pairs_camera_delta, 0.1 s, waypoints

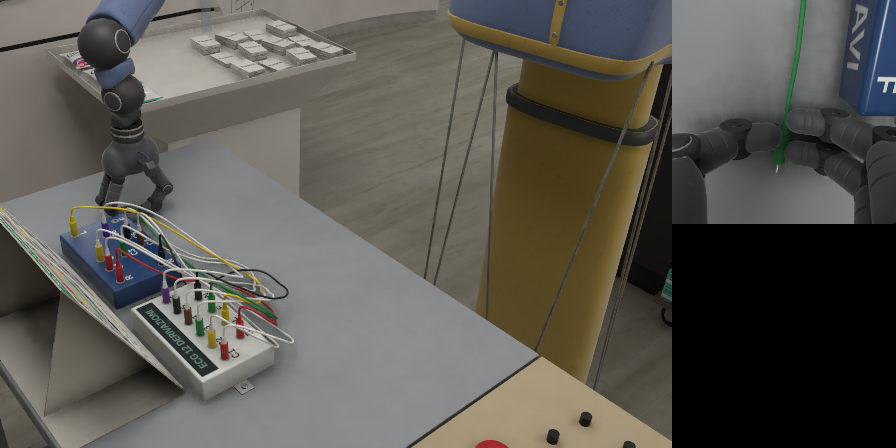R -398 -15 1548, -3 84 54, -79 31 -53, 2, tips 0 -13 157, 15 11 158, -15 11 158. Base. Camera 836, 3 -84 -54

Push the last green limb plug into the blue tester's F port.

position x=+1 y=-25 z=-16 rotation rx=+0.1 ry=+0.1 rz=-0.1 grip=-2 thumb thumb_x=+0 thumb_y=+10 thumb_z=-5 index index_x=+0 index_y=-8 index_z=-4 middle middle_x=+0 middle_y=-9 middle_z=-4 | base forward=+0 left=+0 turn_left=+0.0
